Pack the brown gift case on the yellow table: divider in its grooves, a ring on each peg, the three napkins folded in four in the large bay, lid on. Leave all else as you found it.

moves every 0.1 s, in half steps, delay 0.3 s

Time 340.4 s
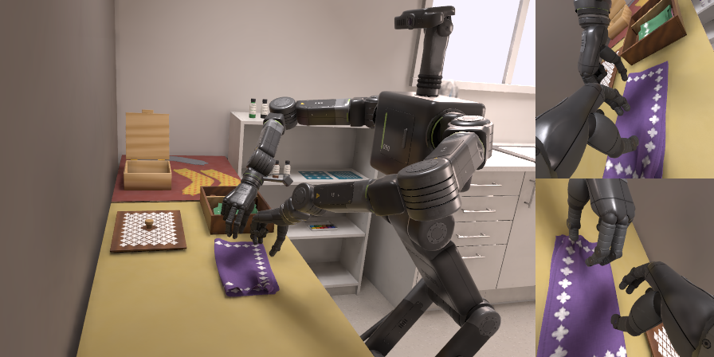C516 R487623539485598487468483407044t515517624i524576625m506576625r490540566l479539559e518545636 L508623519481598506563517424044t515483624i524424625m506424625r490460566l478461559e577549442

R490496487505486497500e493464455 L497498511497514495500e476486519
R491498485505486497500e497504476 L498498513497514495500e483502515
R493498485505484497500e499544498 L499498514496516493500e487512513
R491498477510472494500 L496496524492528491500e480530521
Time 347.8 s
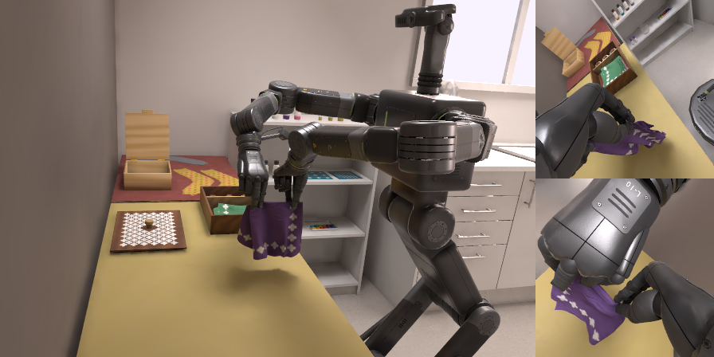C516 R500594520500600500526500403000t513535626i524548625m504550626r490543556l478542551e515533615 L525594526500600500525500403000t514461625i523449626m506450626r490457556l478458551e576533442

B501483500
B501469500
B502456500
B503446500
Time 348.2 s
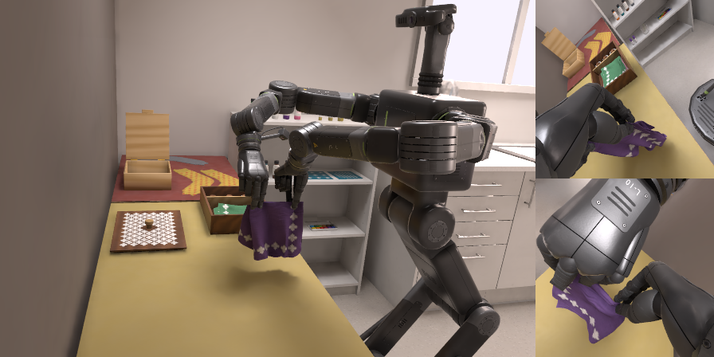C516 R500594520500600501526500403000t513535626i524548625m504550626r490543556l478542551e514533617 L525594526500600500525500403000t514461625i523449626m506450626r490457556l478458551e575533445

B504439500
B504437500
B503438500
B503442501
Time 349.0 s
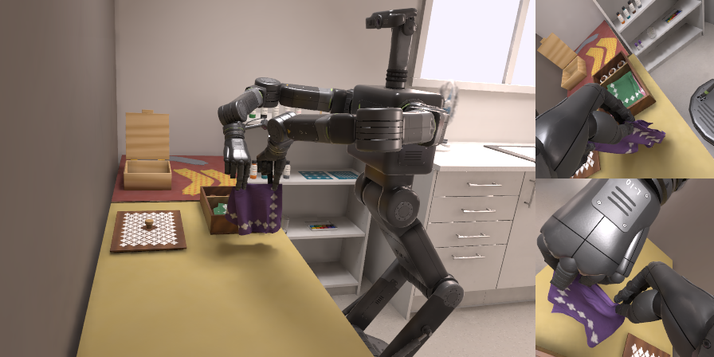C516 R486594563500600500526500403000t513535626i524548625m504550626r490543556l478542551e500533660 L511594569501600500525500403000t514461625i523449626m506450626r490457556l478458551e561533487

hold
hold
hold
hold
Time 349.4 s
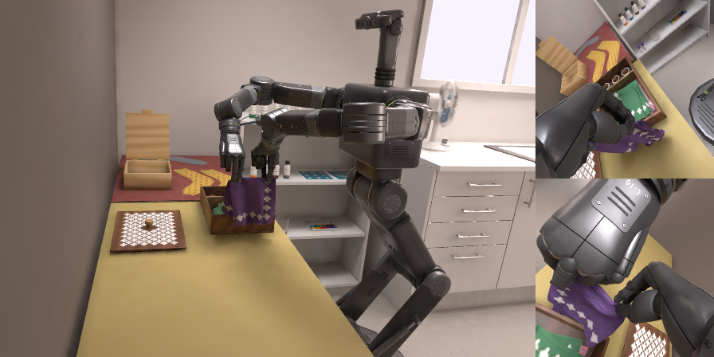C516 R483594574501600500526499403000t513535626i524548625m504550626r490543556l478542551e497533668 L507594581501600499525499403000t514461625i523449626m506450626r490457556l478458551e559533495

hold
hold
hold
hold
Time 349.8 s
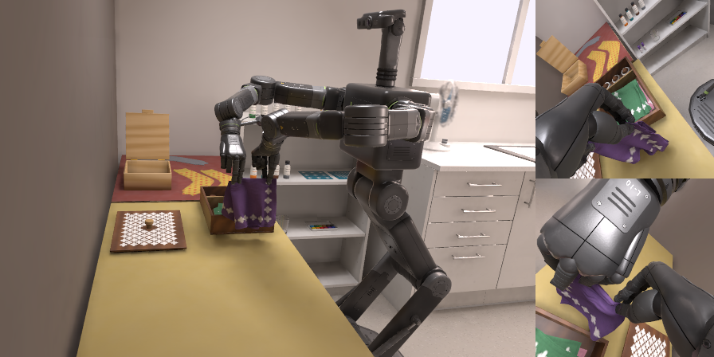C516 R483594572500600500526500403000t513535626i524548625m504550626r490543556l478542551e498533668 L508594578500600500525500403000t514461625i523449626m506450626r490457556l478458551e558533495

hold
L503498501
hold
hold
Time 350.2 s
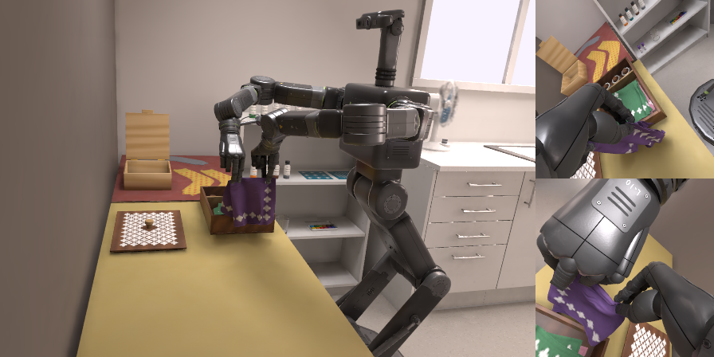C516 R483594573500600500526500403000t513535626i524548625m504550626r490543556l478542551e498533668 L508594579500600500525500403000t514461625i523449626m506450626r490457556l478458551e558533495

hold
hold
hold
hold
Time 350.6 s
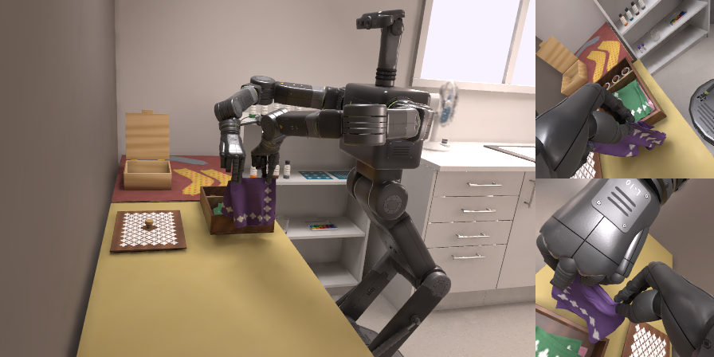C516 R483594573500600500526500403000t513535626i524548625m504550626r490543556l478542551e498533668 L508594579500600500525500403000t514461625i523449626m506450626r490457556l478458551e558533495

hold
hold
hold
hold
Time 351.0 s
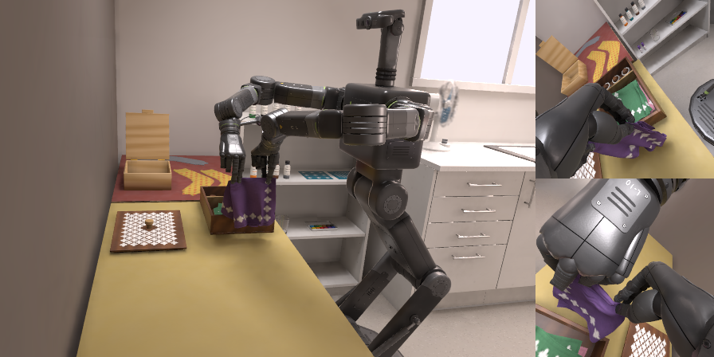C516 R483594572500600500526500403000t513535626i524548625m504550626r490543556l478542551e498533668 L508594579500600500525500403000t514461625i523449626m506450626r490457556l478458551e558533495

hold
hold
hold
hold
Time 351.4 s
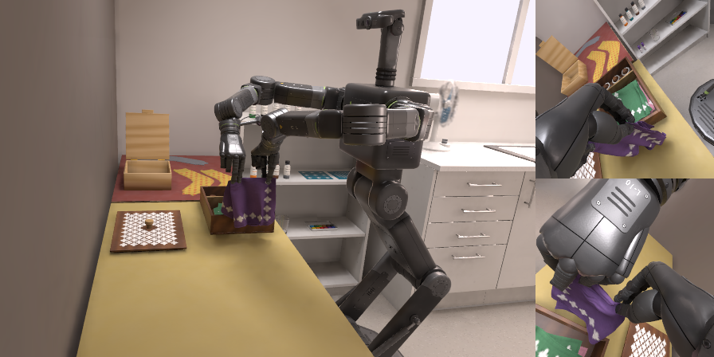C516 R483594573500600500526500403000t513535626i524548625m504550626r490543556l478542551e498533668 L508594579500600500525500403000t514461625i523449626m506450626r490457556l478458551e558533495

hold
hold
hold
hold
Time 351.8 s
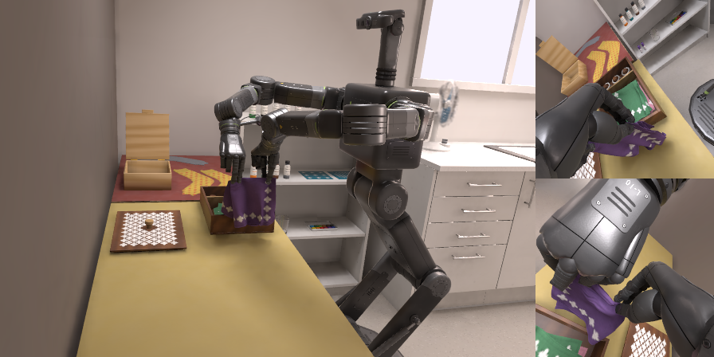C516 R483594573500600500526500403000t513536626i524548625m504550626r490543556l478542551e498533668 L508594579500600500525500403000t514461625i523449626m506450626r490457556l478458551e558533495

hold
R495502531 L495504531
R490510560 L490510560
R486520581 L485520579500498500500
R484530580e505518562 L485528579e446504554
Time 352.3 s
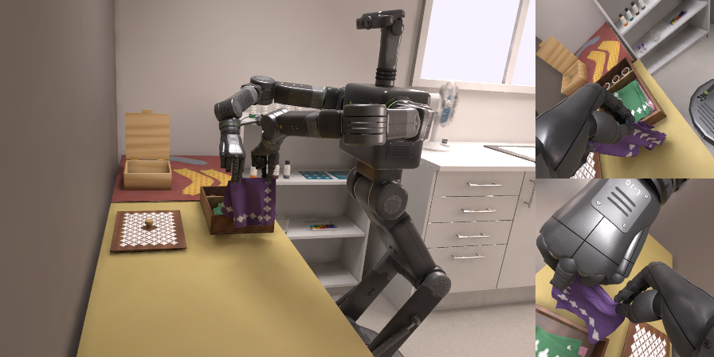C516 R483594573500600500526500403000t513536626i524548625m504550626r490543556l478542551e498533669 L507594580500600500525500403000t514461625i523449626m506450626r490457556l478458551e557533496

R484540573e507520554 L486540572
R487548567e509524549 L487548567
R486552565e510530548 L486554565
R486554565e511532545 L486554565
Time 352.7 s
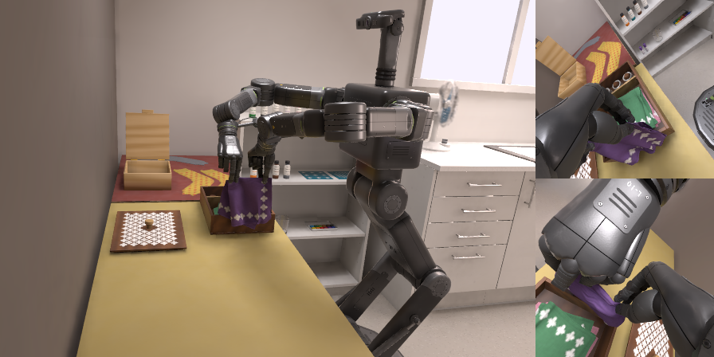C516 R479600589500600500526500403000t513536626i524548625m504550626r490543556l478542551e498537682 L504600595501600500526500403000t514461625i523449626m506450626r490457556l478458551e547534506

R485554563e511532538 L486554565
R486552565 L485554563
R485552563 L485552563
R486556565 L485556563
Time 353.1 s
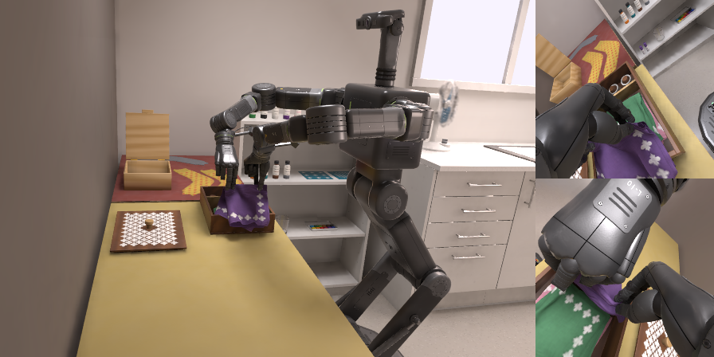C516 R476611601500600500526500403000t513536626i524548625m504550626r490543556l478542551e501543691 L501611608501600500526500403000t514461625i523449626m506450626r490457556l478458551e538540518

R484554562 L486556562
R485552560 L487556559
R487552555e513524520 L487554555
R490548546 L489548547
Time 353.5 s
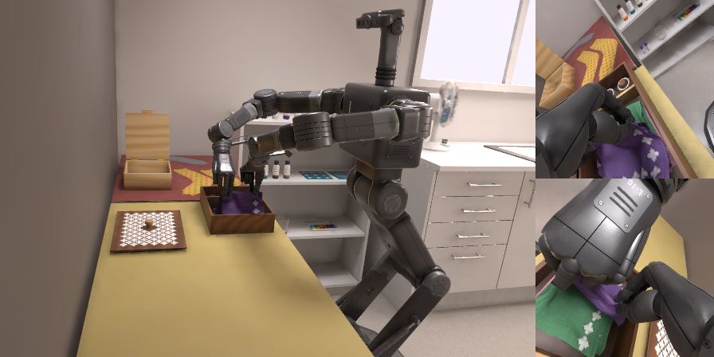C516 R473622614500600500526500403000t513536626i524548625m504550626r490543556l478542551e504549698 L497621621501600500526500403000t514461625i523449626m506450626r490457556l478458551e532547530

R493530527 L493530527
R499512510501500502500
hold
L505498497
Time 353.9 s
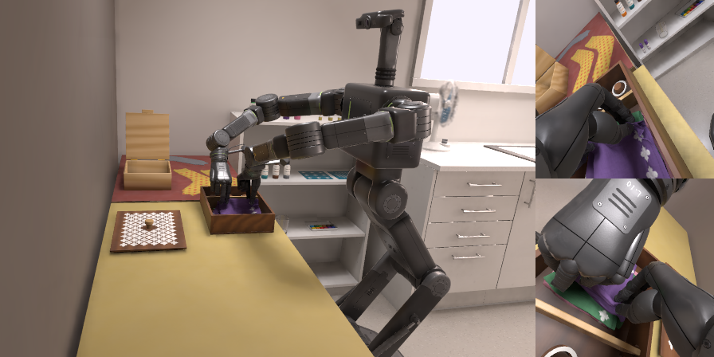C516 R470631624501600500526500403000t513536626i524548625m504550626r490543556l478542551e506554701 L495631630501600500526500403000t514461625i523449626m506450626r490457556l478458551e530555541

L503498498
hold
hold
R503496498 L503498498
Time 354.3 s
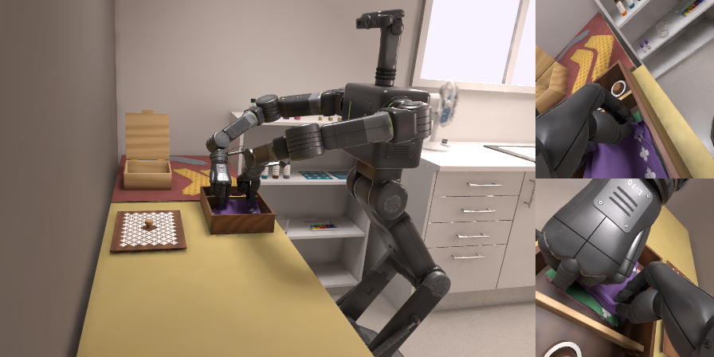C516 R470631624500600500526500403000t513536626i524548625m504550626r490543556l478542551e506554701 L495631630501600500526500403000t514461625i523449626m506450626r490457556l478458551e530555541

R505496497 L505498497
hold
hold
hold
hold
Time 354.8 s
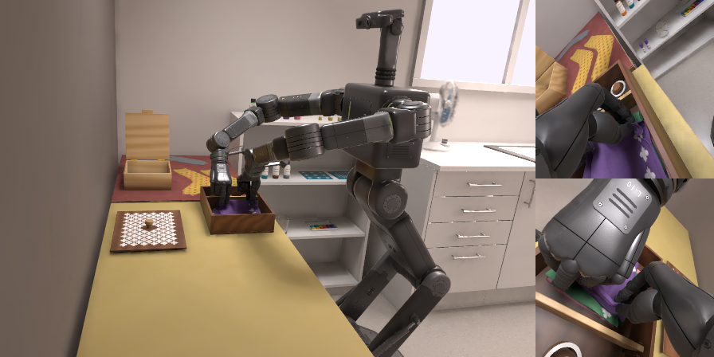C516 R471631623500600500526500403000t513536626i524548625m504550626r490543556l478542551e506554701 L495631630501600500526500403000t514461625i523449626m506450626r490457556l478458551e530555540

Rt503518494i499498499m501495496r500499502l500499501 Lt502487495i499503498m500504497r500501502l500501501
Rt502505497i500507500m502505498r500499504l501498505 Lt501499498i501492501m500494499r500501503l501502505
Rt502496498i501512500m502512499r500498508l500499506 Lt501508500i501488501m500488500r500502508l501503506
Rt502493499i500513500m501512500r500499505l501498507 Lt500510500i501488500m500488500r500501505l501501506
Rt501492501i500511500 Li500494499
Rt500496500i499505500m500503500r500500502 Lm500497500r500500502l500500502
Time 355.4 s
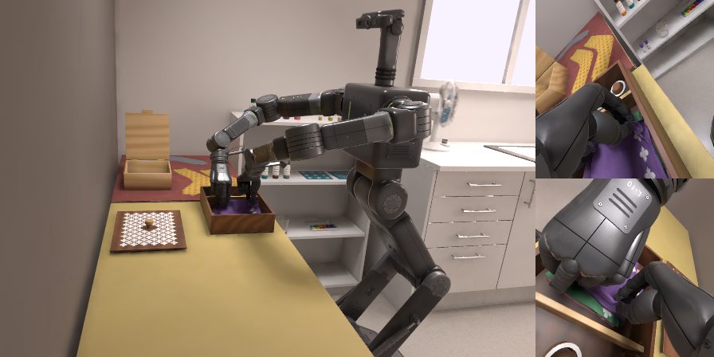C516 R471631623500600500526500403003t514537624i524554625m506556625r490542560l478540555e506554701 L495631630501600500526500403004t515461624i524442626m506444625r490459560l479461555e530555540

Rt500499500i500501500l500500501 Ll500500502
R503490498i500499500r500500502 L502492499r500500502
R502460499 L502464499r500500502e495472496
R499428498500502500500r500499501 L502432496
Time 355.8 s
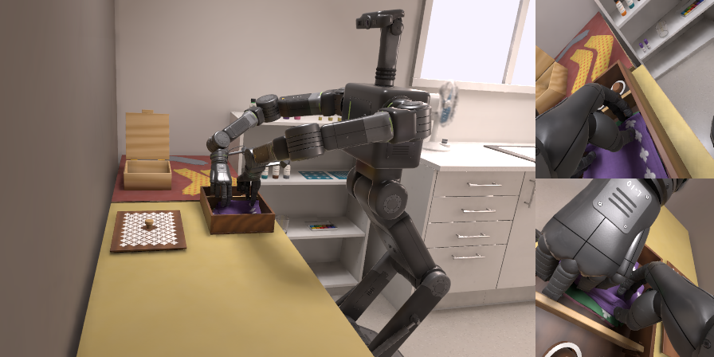C516 R471631623500600500526500403019t515530624i524564625m506564625r490541564l479539559e506554701 L495631630501600500526500403019t515470624i524437625m506436625r490459564l479461559e530555540

R486412492500514500500 L504412479499492503500
R470422486500528500500e494456501 L509414457500482500500
R447450474500548500500e489462486 L513432422500468500500
R427478465500564500500 L517456394500458500500
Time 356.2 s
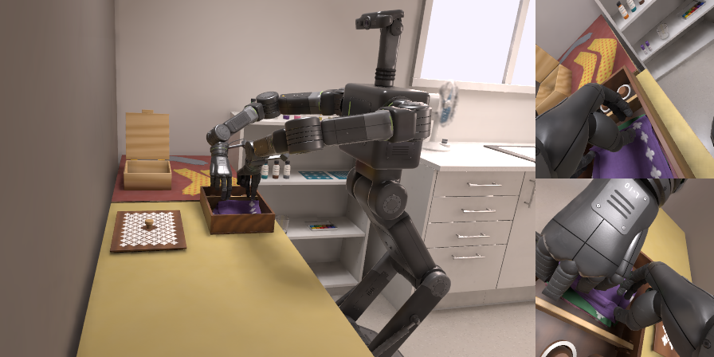C516 R470621623500600500523500403019t515530624i524563625m506564625r490540566l479539560e506549703 L495621629500600500527500404019t515470624i524436625m506436625r490459566l479461560e530547538

R415494461500576500500 L518470376500452500500
R412498460500578500500 L519476371500448500500
R415498461501576502500e478462436 L521476373500448500500e569486402
R413498462501578502500e476456419 L521474373500448500500e577488404
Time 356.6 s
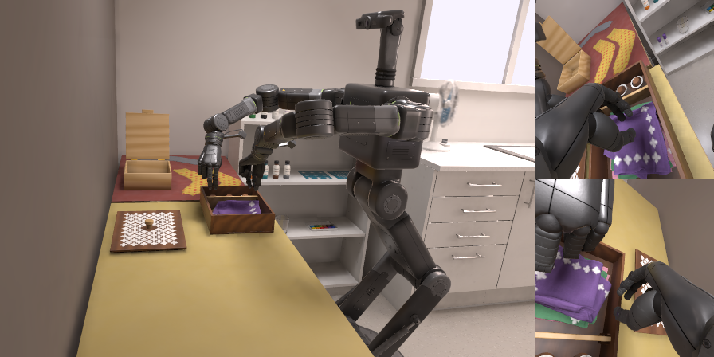C516 R456614617501600500484500401019t515530624i524563625m506564625r490540566l479539560e503542699 L498611610499600500551500414019t515470624i524436625m506436625r490459566l479461560e537536520

R413496462499578503500e479456405 L520474375499450498500e580492412
R414496463499576503500e483476400 L519474374499448498500e584494418
R425496466499564503500e488496411 L519476374499448498500e592492428
R442498474501552502500 L520476375500448500500e591492437
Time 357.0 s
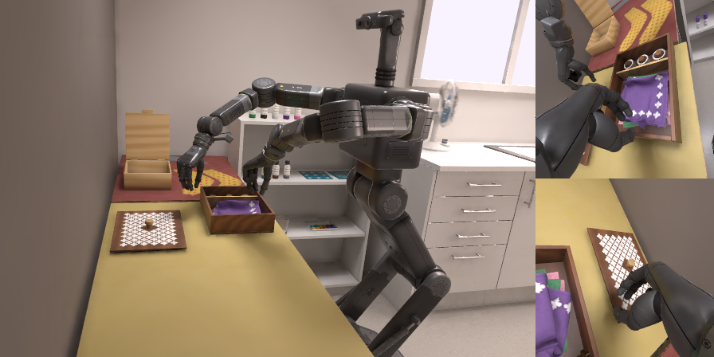C516 R439615610501600500437501422019t515530624i524563625m506564625r490540566l479539560e499535684 L501606586499600500577501436019t515470624i524436625m506436625r490459566l479461560e551534501

R467500488501532502500 L520476375500448500500
L520474375500448500500
L520474375499450498500
L519474378499450498500
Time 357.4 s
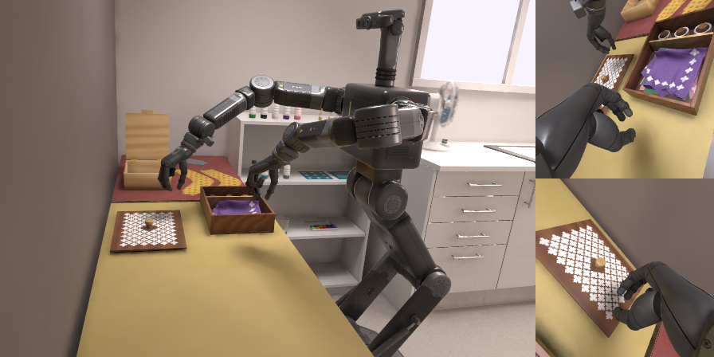C516 R427614604501600500414501450019t515530624i524563625m506564625r490540566l479539560e497535670 L505602561499600501595501467019t515470624i524436625m506436625r490459566l479461560e570533488

L516474377497450499500e585498474
L518476379497450499500e577498481
L515478395497456499500e563498487
L513484422500466500500e545502493
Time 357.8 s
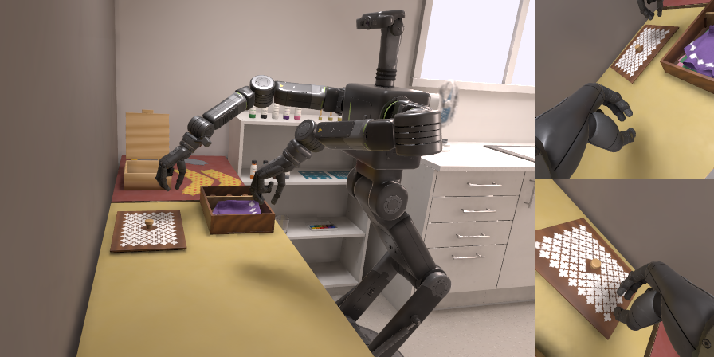C516 R427614604500600500413500450019t515530624i524563625m506564625r490540566l479539560e498534669 L509597536500600501600500501019t515470624i524436625m506436625r490459566l479461560e589534481

L507490458500482500500e522502498
L503494486e507498500
hold
hold
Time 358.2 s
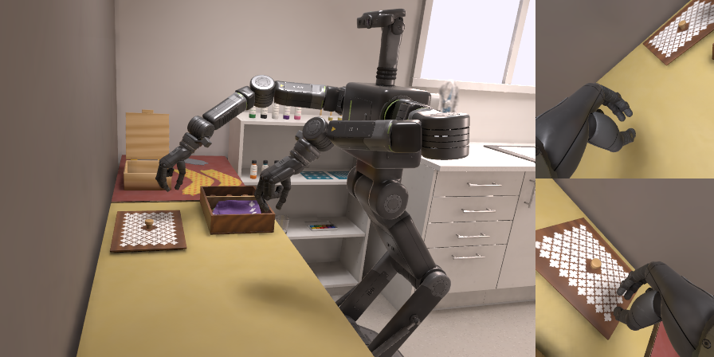C516 R427614604500600500413500450019t515530624i524563625m506564625r490540566l479539560e498535669 L511594519500600501597500525019t515470624i524436625m506436625r490459566l479461560e599534479

hold
hold
hold
R502500503 L502498503
L500498504
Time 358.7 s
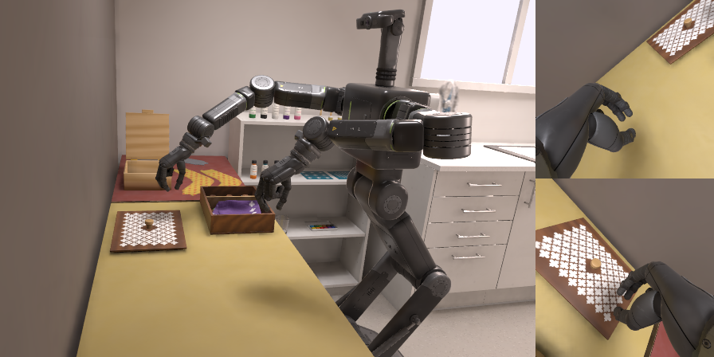C516 R427614604500600500413500450019t515530624i524563625m506564625r490540566l479539560e498535669 L511594519500600500597500525019t515470624i524436625m506436625r490459566l479461560e599533479

hold
hold
hold
B501501500
B506507500
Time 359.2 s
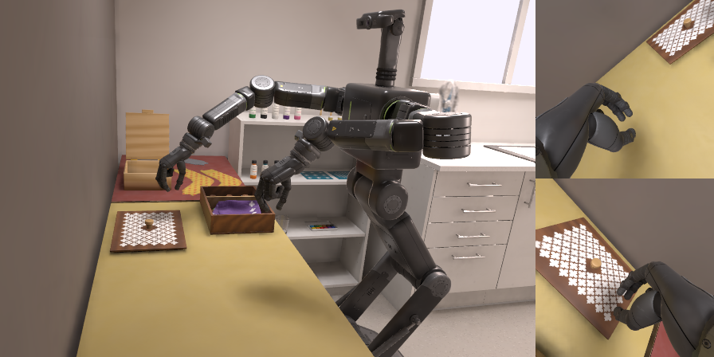C516 R427615604500600500413500450019t515530624i524563625m506564625r490540566l479539560e497535670 L511594519500600500597500525019t515470624i524436625m506436625r490459566l479461560e599533479

B514519500
R499498498 B524532500
B531541500
L497506488502498499500 B534544500
B531540500
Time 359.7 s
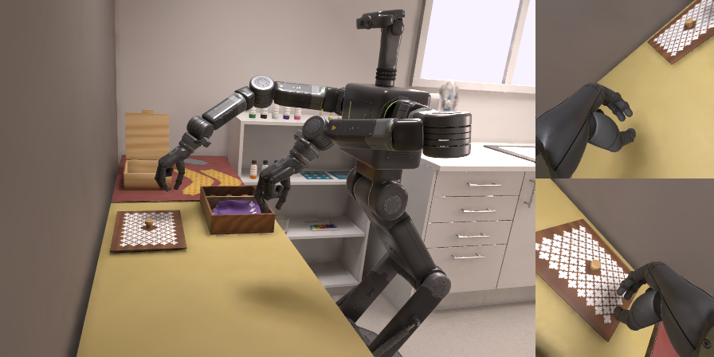C516 R425614601500600499413500450019t515530624i524563625m506564625r490540566l479539560e494535662 L509593516500600499597501525019t515470624i524436625m506436625r490459566l479461560e595533472

L502496508 B524532500
B513518500
hold
hold
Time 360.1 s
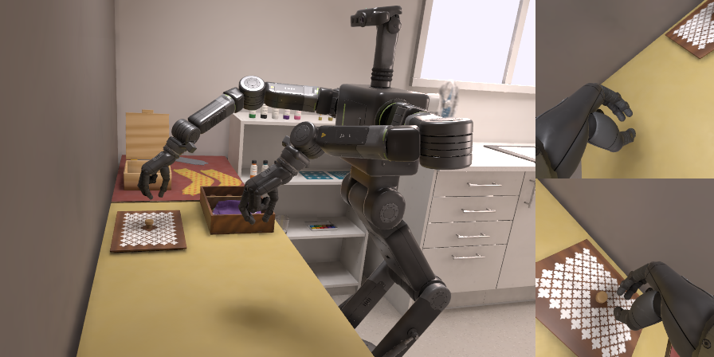C516 R416615578500600501413501450019t515530624i524563625m506564625r490540566l479539560e486535643 L500595493500600501597499526019t515470624i524436625m506436625r490459566l479461560e587533453

L502494508
hold
hold
hold
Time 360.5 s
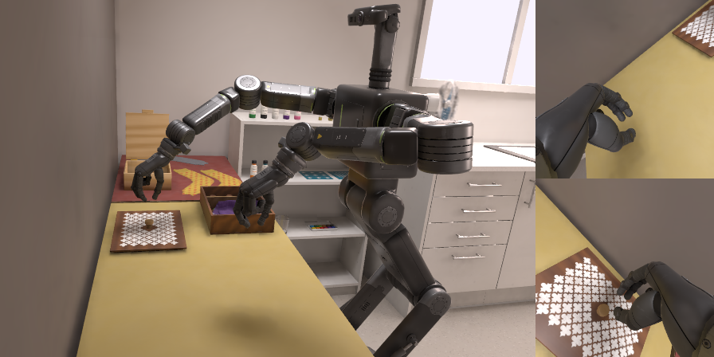C516 R416614578500600500413500451019t515530624i524563625m506564625r490540566l479539560e486534643 L500593492500600500597500525019t515470624i524436625m506436625r490459566l479461560e587533451

hold
R503496505
hold
hold
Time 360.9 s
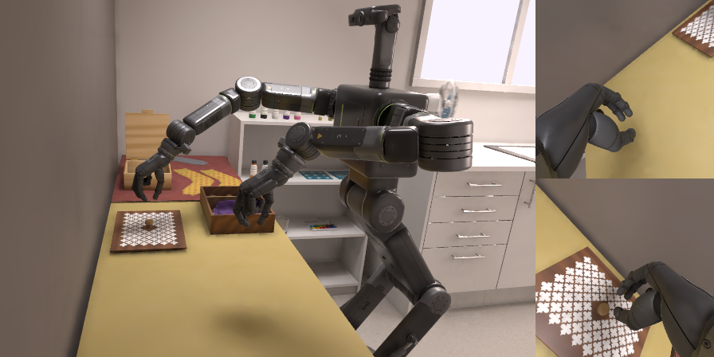C516 R415615576500600500413500450019t515530624i524563625m506564625r490540566l479539560e486535641 L499594490500600500597500526019t515470624i524436625m506436625r490459566l479461560e587533451

hold
R500528500t500494500i500506500m500506500e499534498 L498498501
R498554501t500488500i500512500m500512500 L497498502
R499572505t500489500i500512500m500511500
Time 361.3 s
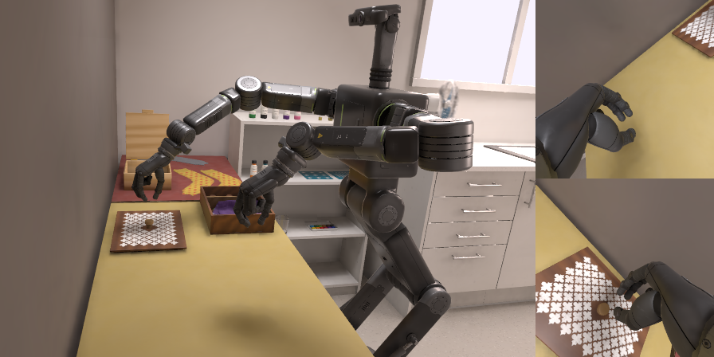C516 R415614576500600500413500450019t515530624i524563625m506564625r490540566l479539560e486535641 L499594491500600500597500526019t515470624i524436625m506436625r490459566l479461560e587533451

R496558505i500507500
R499538503
R501514502
hold
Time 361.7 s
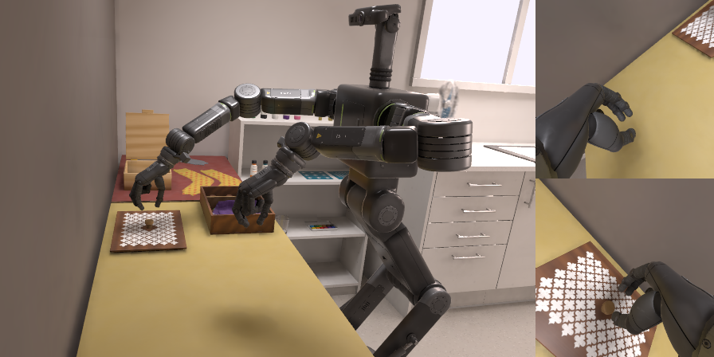C516 R415624576500600500413500450041t515519624i524575625m506575625r490540566l479539560e486544640 L499594491500600500597500526019t515470624i524436625m506436625r490459566l479461560e586533451

hold
hold
hold
R501472502t500503500i500497500m500498500 L499502536500512500500t500503500i500497500m500497500
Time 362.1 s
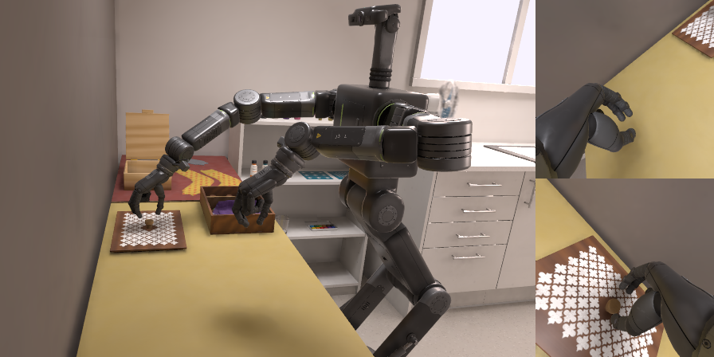C516 R415628576500600500413500450044t515518624i524576625m506576625r490540566l479539560e486546639 L499594491500600500597500526019t515470624i524436625m506436625r490459566l479461560e586533451

R501446502t500505500i500495500m500495500 L496504570500526500500t500504500i500496500
R505422504498496501500t500505500i500495500 L496508605500540500500m500497500
R511424507500492500500t500504500i500495500m500495500e501448528 L496510620500544500500
R522428510500486500500t500504500i500496500m500495500 L496512627500546500500
R534440514500478500500t500499500i500499500m500500501 L493510631500548500500e413490530
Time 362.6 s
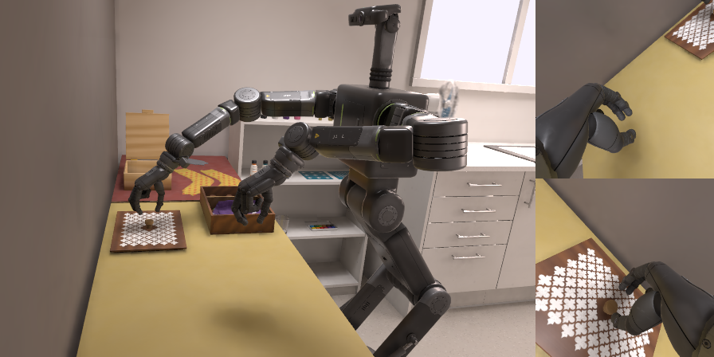C516 R414622576500600500413500450037t515521624i524572625m506573625r490540566l479539560e486541642 L498595499500600500599500515025t515473624i524433625m506434625r490459566l479461560e580533452

R550458521500468500500t500505499i500497499m500498499l500500499 L494512628500548500500e410492536
R560470525500458500500t500501500i500499500m500499500l501500500 L494510628500548500500e408496542
R572484529499450498500t500503500i500498500m500497500 L497512629501548502500e408502549
R578490532499446498500t500508498i499496499m500495499r500501498l500501498 L496510627501548502500e409498558
